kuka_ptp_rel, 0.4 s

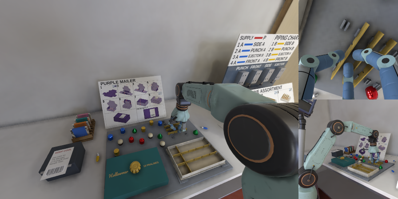R joints -5 20 77 -1 70 -12, 539 43 899, 0 0 -100, 95 30 0, 16, tips 0 -15 146, 14 9 146, -14 8 146. Torso joints 96. Base. Camera 88 210 1367, 86 0 -51, 0 -100 0

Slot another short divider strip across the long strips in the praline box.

PTP_REL {A1 -0.02, A2 0.13, A3 0.34, A4 -0.01, A5 -0.47, A6 0.03}
GRIP(2.2)
SET_thumb({thumb_x 0.0, thumb_y 5.4, thumb_z 0.0})
SET_index({index_x -4.1, index_y -3.2, index_z 0.1})
SET_middle({middle_x 4.2, middle_y -3.0, middle_z 0.1})
